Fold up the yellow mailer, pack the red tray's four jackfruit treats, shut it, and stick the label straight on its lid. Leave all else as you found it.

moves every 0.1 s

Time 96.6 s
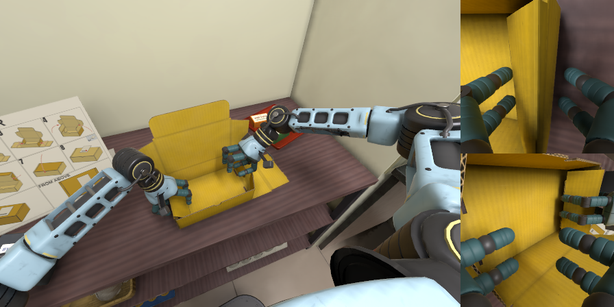C547 R503623343433568470438427471040t519471613i519528612m481528613r481472612e595558315 L461638323522597510412524460053t519536628i519467629m481467629r481532627e411590252

L496505499496500510500t500497499i500506499m500506499r500495499
Rr500492503 L496505499495500510500t500496498i500506498m500506498r500495498
L495505499495500509500t500496499i500507498m500507498r500495498
L495505499495500509500t500497499i500507498m500507498r500495498
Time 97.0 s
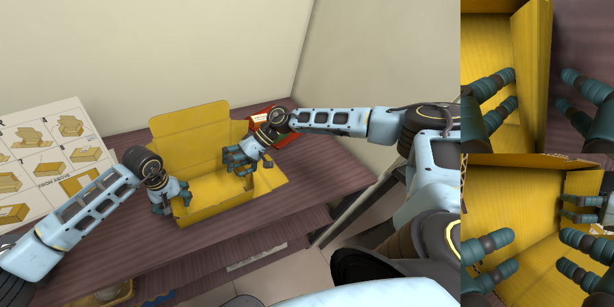C547 R503623343433568470438427471040t519471613i519528612m481528613r481472612e595558315 L460639323511599505410512459045t519532627i519471628m481471628r481527626e413589256

L495505499496500509500t500497498i500508497m500507497r500495497
L495505499496500509500t500497498i500508497m500508497r500495498
Rr500491503 L495505499497500507500t500497498i500509497m500509497r500495498
L495504499498500505500t500497498i500509496m500509496r500496497
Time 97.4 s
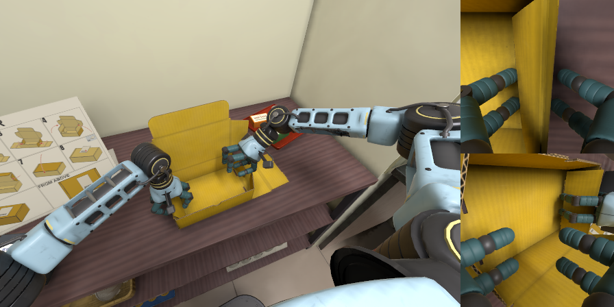C547 R503623343433568470438427471040t519471613i519528612m481528613r481472612e594558315 L459640322503600501409504459039t519528625i519473626m481473626r481522623e415587258

Rt500500499 L495504499t500498498
L496504499i500508496m500508496
Lm500507497r500500499
L496503499
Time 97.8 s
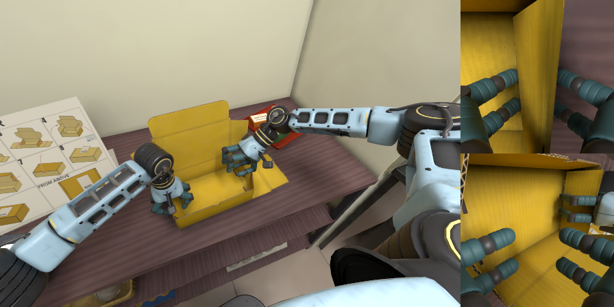C547 R502623343433568470438427471039t519472612i519528612m481528613r481472612e594558315 L459641322500600500409500459035t519526623i519475624m481475624r481519621e416587259

Li500507498
hold
hold
Rt500499501
hold
hold
hold
hold
hold
hold
hold
hold
hold
hold
Rr500490504
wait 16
Rt499501499
hold
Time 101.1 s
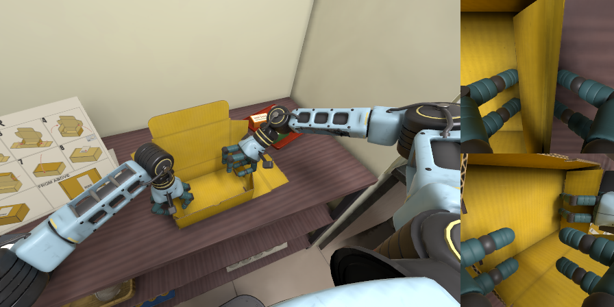C547 R503623343433568470438427471040t519472613i519528612m481528613r481472613e594558315 L459641322500600500409500459035t519526623i519475624m481475624r481519621e416587259

Rr500491503
hold
hold
hold
Rt501499501
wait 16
Lt500500498i500507496m500507496r500500498
hold
hold
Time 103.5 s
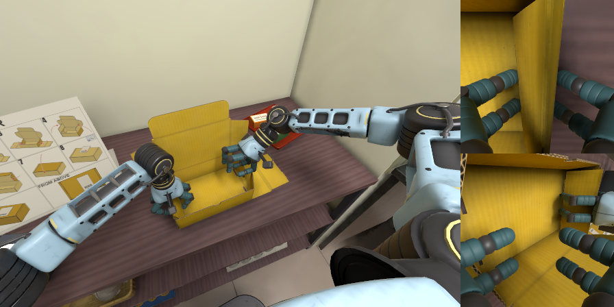C547 R502623343433568470438427471040t519472613i519528612m481528613r481472612e594558315 L459641322500600500409500459035t519526622i519474623m481475623r481519619e416587259

Lt500500498i500507496m500507496r500500498
Li500507496m500507496
Lt500496493i500512487m500512487r500495490
Rr500490504 Lt500494491i500512487m500512487r500495490
Lt500495492i500511488m500511488
